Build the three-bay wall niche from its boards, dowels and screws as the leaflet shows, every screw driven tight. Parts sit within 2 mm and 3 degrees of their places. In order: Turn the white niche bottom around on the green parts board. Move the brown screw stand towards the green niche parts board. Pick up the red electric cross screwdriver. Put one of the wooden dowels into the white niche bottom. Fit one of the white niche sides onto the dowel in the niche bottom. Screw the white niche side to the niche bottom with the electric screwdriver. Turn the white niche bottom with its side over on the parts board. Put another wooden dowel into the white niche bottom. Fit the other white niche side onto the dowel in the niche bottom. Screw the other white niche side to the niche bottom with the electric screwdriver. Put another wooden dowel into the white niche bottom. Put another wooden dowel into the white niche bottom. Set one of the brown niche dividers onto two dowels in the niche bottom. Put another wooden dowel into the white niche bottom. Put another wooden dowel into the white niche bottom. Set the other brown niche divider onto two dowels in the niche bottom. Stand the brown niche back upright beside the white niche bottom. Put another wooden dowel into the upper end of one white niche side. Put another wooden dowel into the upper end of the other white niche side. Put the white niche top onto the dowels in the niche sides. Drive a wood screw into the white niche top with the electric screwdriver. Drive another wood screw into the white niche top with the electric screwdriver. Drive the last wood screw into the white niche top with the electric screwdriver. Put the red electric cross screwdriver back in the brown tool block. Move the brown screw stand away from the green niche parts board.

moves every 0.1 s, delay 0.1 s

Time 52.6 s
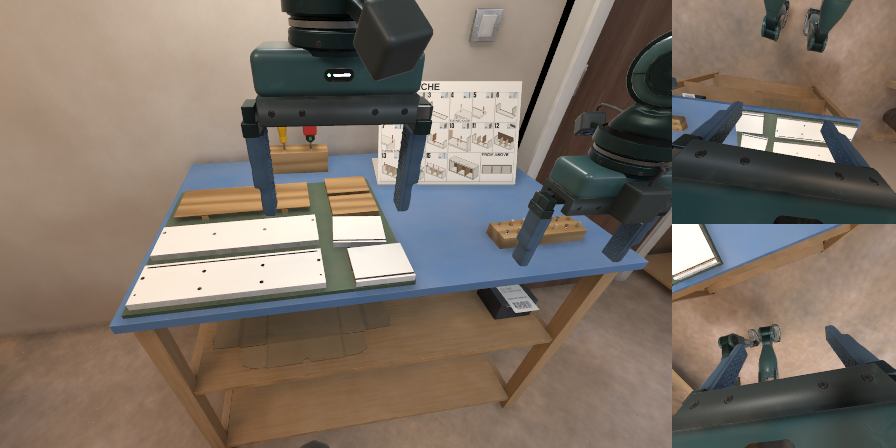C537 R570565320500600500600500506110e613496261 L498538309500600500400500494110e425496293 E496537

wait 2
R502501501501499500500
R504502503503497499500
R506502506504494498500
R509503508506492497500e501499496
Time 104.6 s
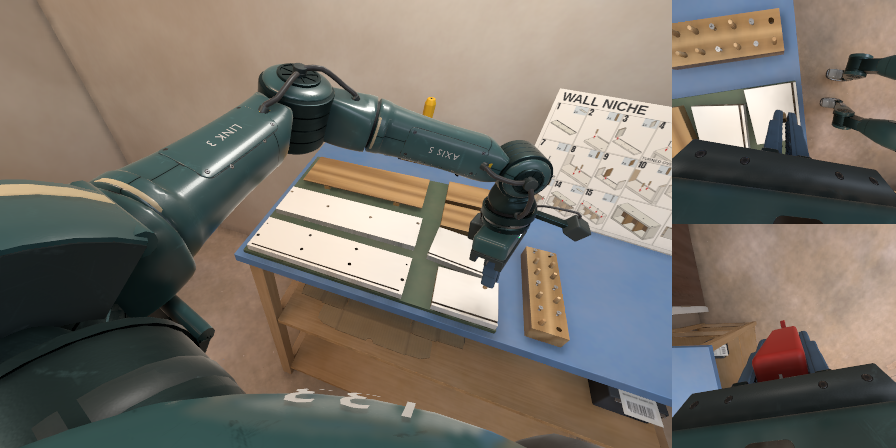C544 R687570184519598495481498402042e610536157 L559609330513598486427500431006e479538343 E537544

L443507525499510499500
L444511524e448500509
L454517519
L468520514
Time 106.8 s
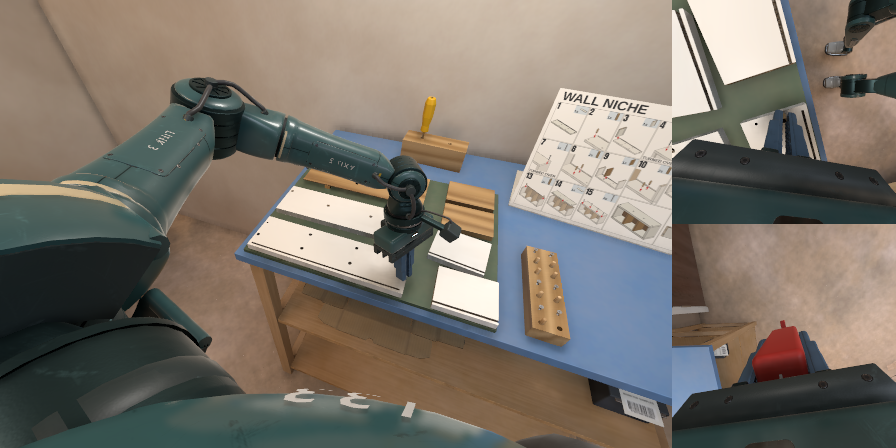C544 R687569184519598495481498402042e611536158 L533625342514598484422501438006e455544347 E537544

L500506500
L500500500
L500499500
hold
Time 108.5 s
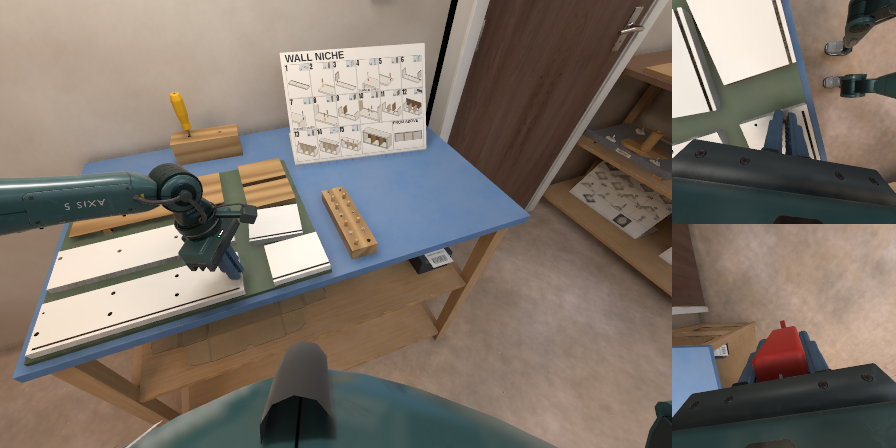C546 R666569329517598509554498416042e629535257 L445624336521598498487501401006e386543285 E493546

hold
hold
hold
hold
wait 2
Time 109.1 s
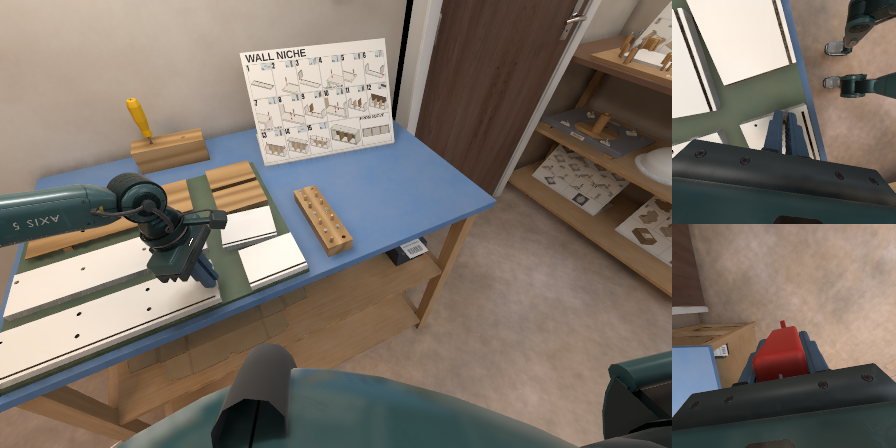C547 R659569341517598510560498420042e627535266 L438624332521598499493501400006e383543278 E489547

L500500500500500500512
hold
hold
hold
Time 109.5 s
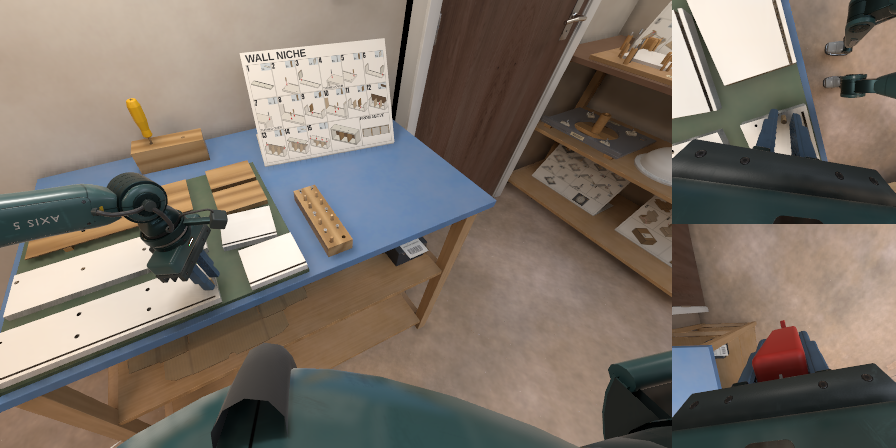C547 R659569341517598510560498420042e627535266 L438624332521598499493501400018e383543278 E489547

R495496504500497500500 L500496499
R486489512500491500500 L499489499
R474485522500486500500 L499486500
R462487531500484500500
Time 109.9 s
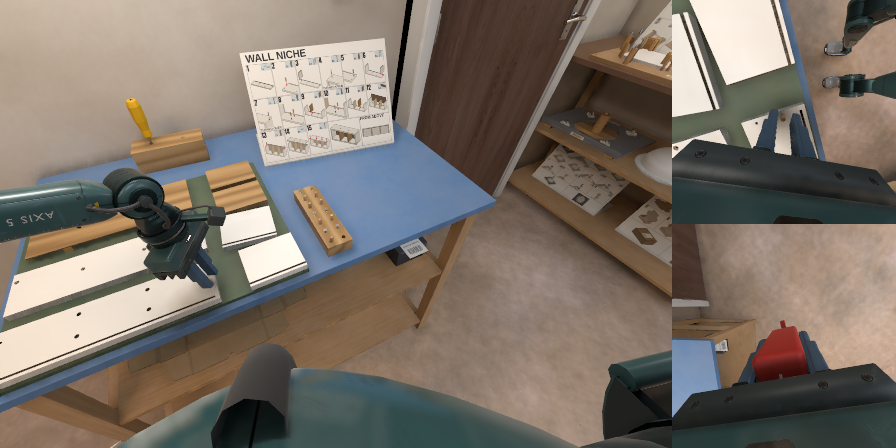C547 R654565346515598512569498428042e626534270 L438620332521598499493501400018e382541277 E489547

R453491535500483500500 L500498500
R448493535500483500500
R446494532501484501500
R445496529501485501500
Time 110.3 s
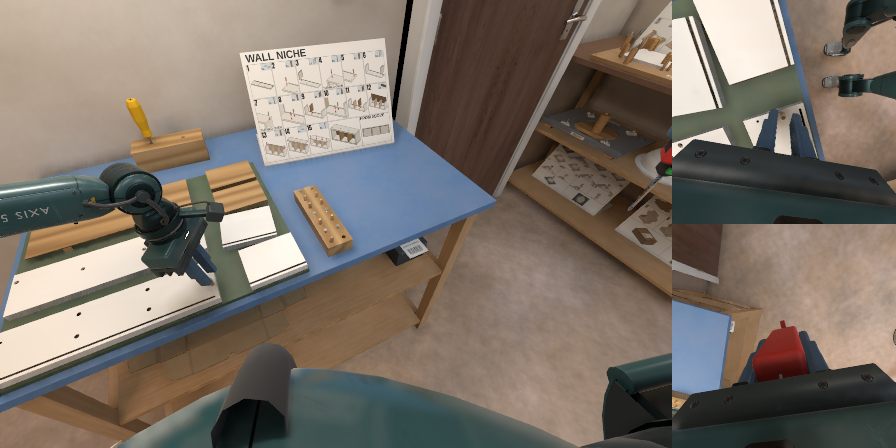C547 R632562360512598516585498447042e622531280 L438620332521598499493501400018e382541277 E489547

R443498526500485500500e488492521
R442499524500486500500e487491521
R441499522501486500500
R441500519500486501500
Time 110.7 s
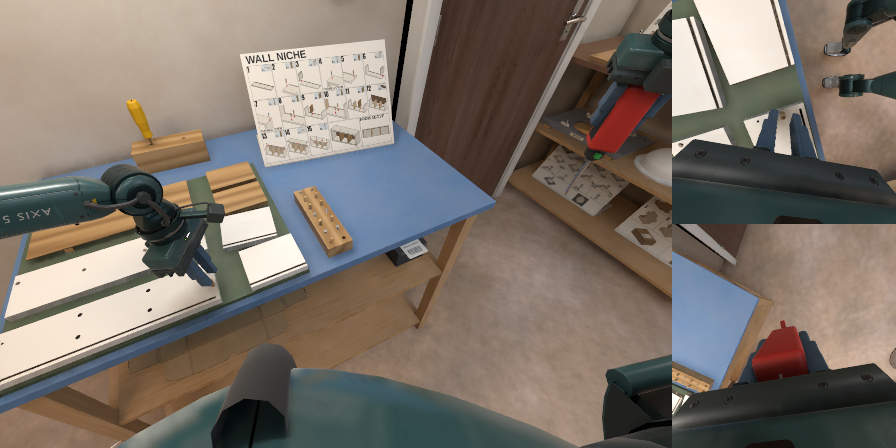C547 R608563371508598518594499466042e617529290 L438621332521598499493501400018e382541277 E489547

R440500516500485501500
R440501514500485500500
R440502511501486500500
R439503509501486500500
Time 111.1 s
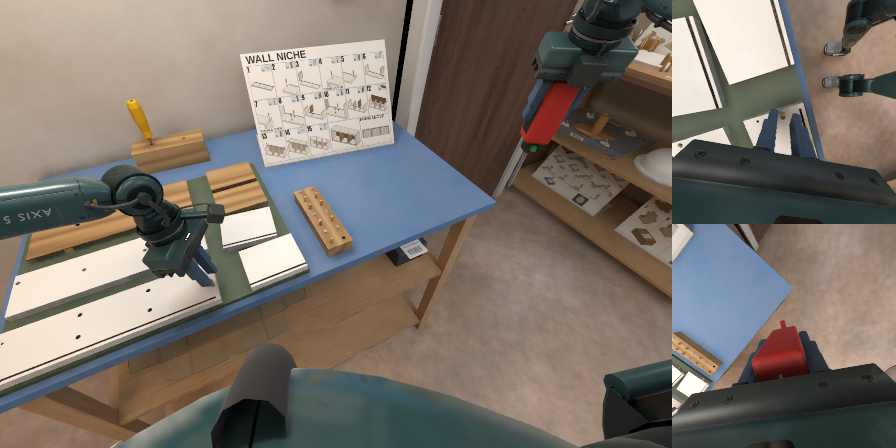C547 R585564377504598519599499485042e611528297 L438620332521598499493501400018e382541277 E489547

R438503507500486501500
R438504504500486501500e477496519
R438505501500486500500e475496519
R439505499500486500500e474497518
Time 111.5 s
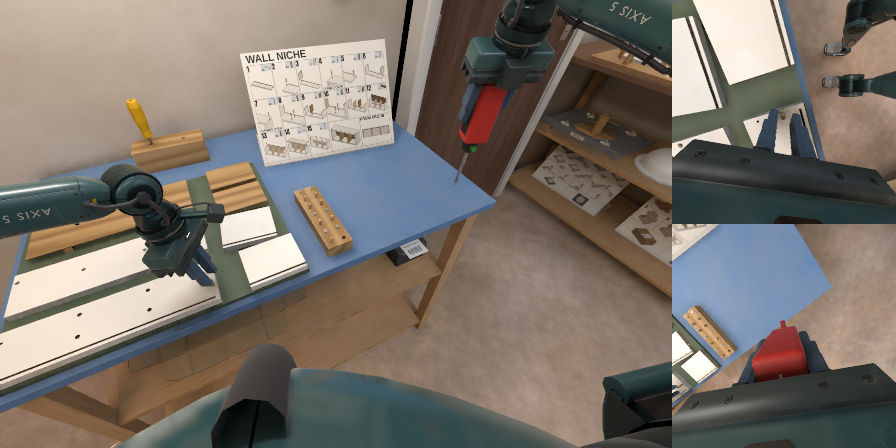C547 R558566380500598520600499506042e601526306 L438620332521598499493501400018e382541277 E489547

R438506497500486501500
R439508494501486500500
R440509491501486500500
R440510489500485501500
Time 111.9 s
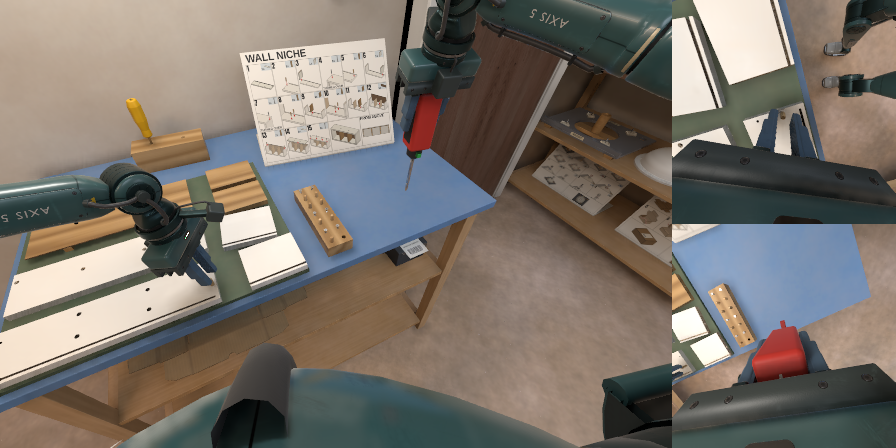C547 R532569378496598520596499527042e589526314 L438620332521598499493501400018e382541277 E489547

R441512487500485501500
R442515485500484500500
R450518485500484500500
R463521487500486501500
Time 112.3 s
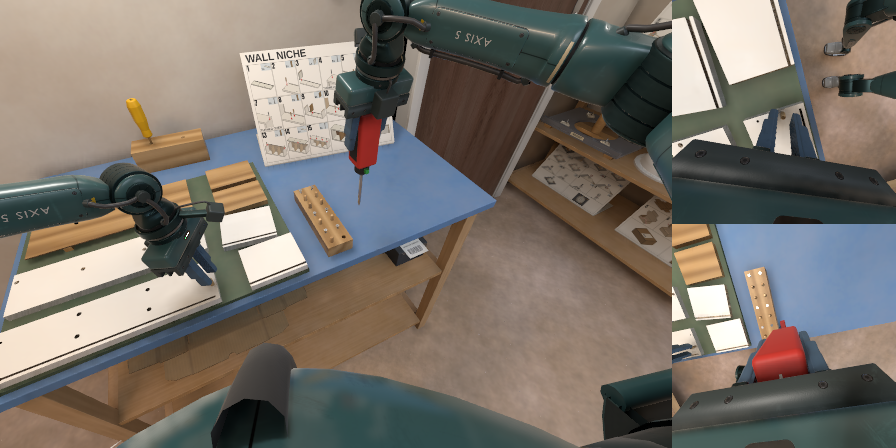C547 R504576372490598518586499551042e573529322 L438620332521598499493501400018e382541277 E489547

R478518491500489501500
R491509496
R498501499
hold
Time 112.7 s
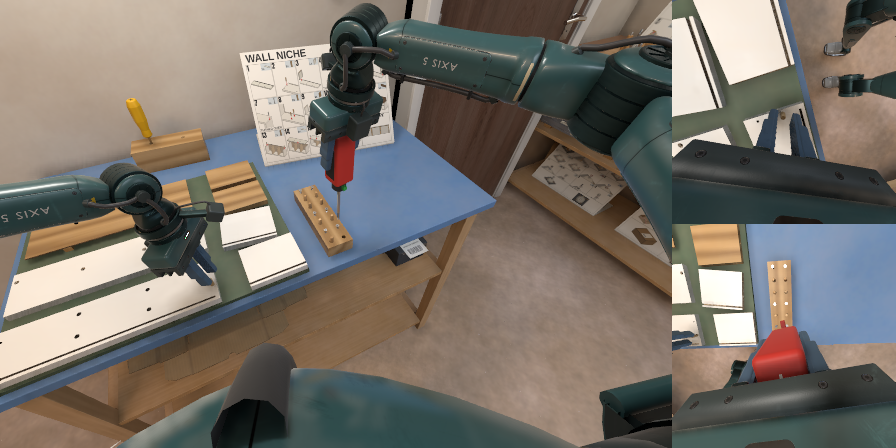C547 R498582369488598517581500559042e570532322 L438620332521598499493501400018e382541277 E489547

hold
R500503500500500499500
R498508499
R498510499
R499508500
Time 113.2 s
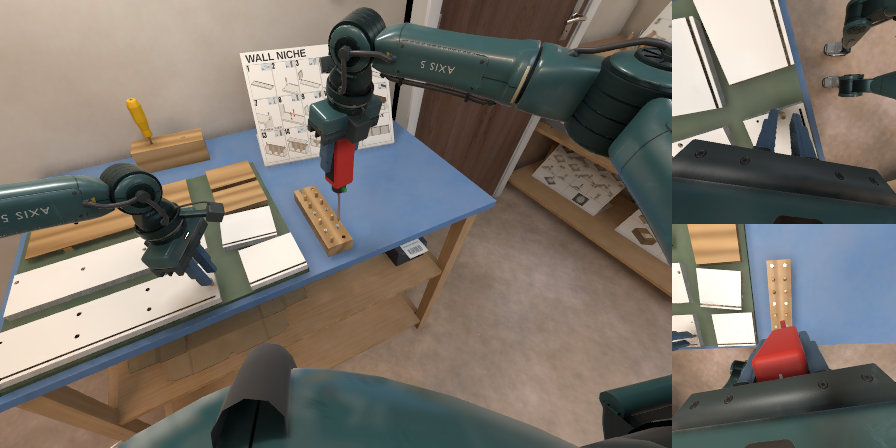C547 R498584369489598516581499559042e569533323 L438620332521598499493501400018e382541277 E489547

R499506500500500499500 L500500500
R500505500
R500504499
R501504499
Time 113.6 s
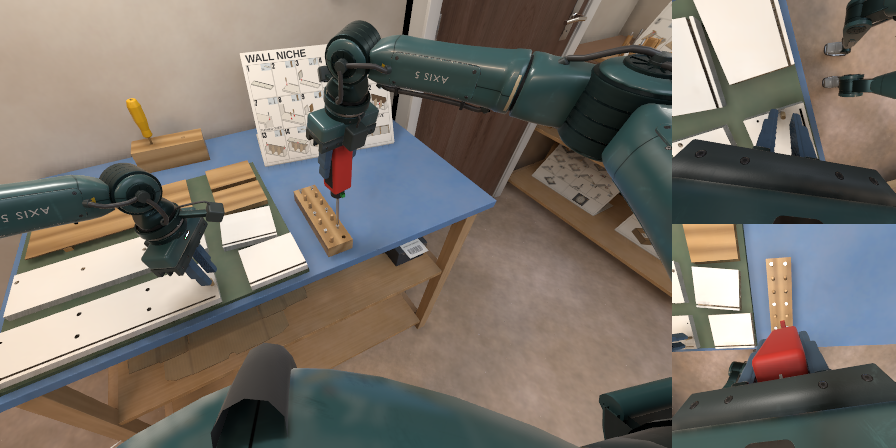C547 R497587369489598517581499559042e568534323 L438620332521598499493501400018e382541277 E489547

hold
R500503500500500500500
hold
hold
